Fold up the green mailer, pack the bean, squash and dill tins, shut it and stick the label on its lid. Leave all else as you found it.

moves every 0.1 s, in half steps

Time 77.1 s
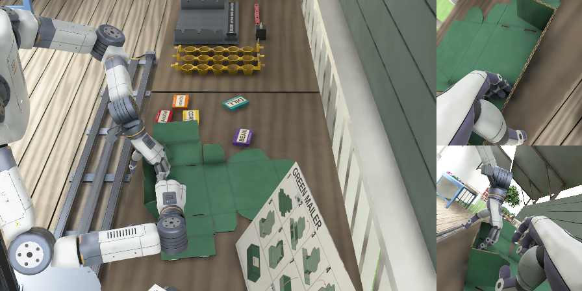C536 R456763546492571570492429570028t516517607i516577607m506544574r490540566l479539560e387745482 L438779590479597508410478537071t515496625i522408625m503411626r487410622l472409608e405711675

hold
R525506496491508502500 L492512509t500512500i499490500m501484500r500487500l500490496
R563516491475520506500 L492486509t500516498i499484498m501478499l500488494e511482498
R592524486460530507500 L501470506504500509500i498485497m501476498r500489500l500488494e514472499
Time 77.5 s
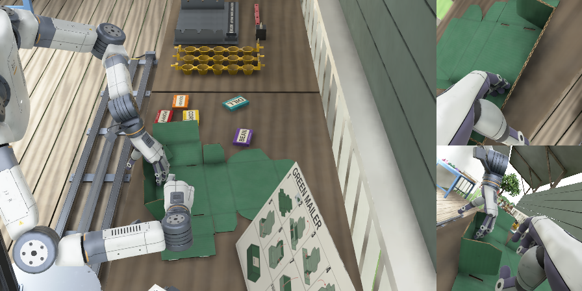C536 R465765545496578562500438578028t516517607i516577607m506544574r490540566l479539560e390744481 L437777591477597509410475537096t515509624i521396624m504395626r487399622l473400605e405710675

R600526486456532506500 L514466501i499493498m501484498r500493500
R598524485457532504500 L520470500i500500501m500499500r500495500l499496498
R600524486457534504500 L522476500502502502500t500501500m500506501
R600526486456534506500 L527480499m499507501
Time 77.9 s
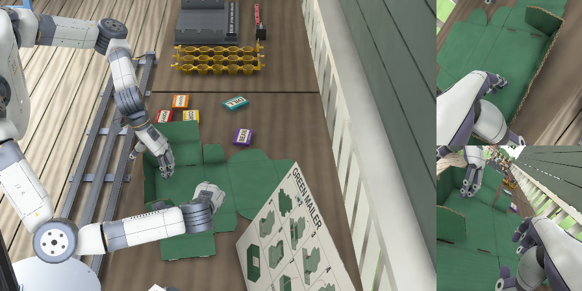C536 R486771541504594535523465591028t516517607i516577607m506544574r490540566l479539560e402738482 L441771591475596511411473537096t515512623i521394624m505391625r487393622l472396602e408706675

R600528486456532506500 L527486499500502500500
R585536489463528503500 L529492499
R556548494475520502500 L529500499500502500500
R527546497487510502500 L526512501
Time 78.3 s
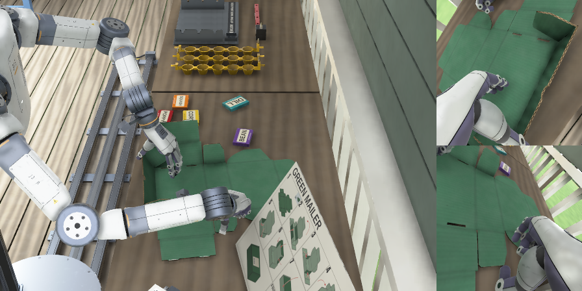C536 R501779538504599513539487591028t516517607i516577607m506544574r490540566l479539560e413732489 L447770591475596511412472538096t515512623i521394624m504393625r487393622l472396602e409704673

R511526498 L516526501
R502508498 L506538501
R500502500498500498500 L504544503
R500502502 L502544502t499494502
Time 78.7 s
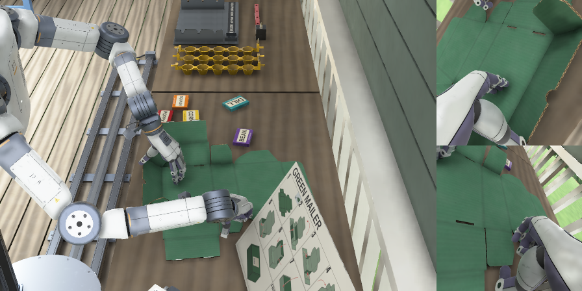C536 R502781538505599511540488591028t516517607i516577607m506544574r490540566l479539560e414732491 L449777591474596511412472538096t516517621i521394624m504393625r487393622l472396602e409707671

L500542500t499493502e497514495
L498538502t499492503
L495536503t499489504
Lt499486505m502496502
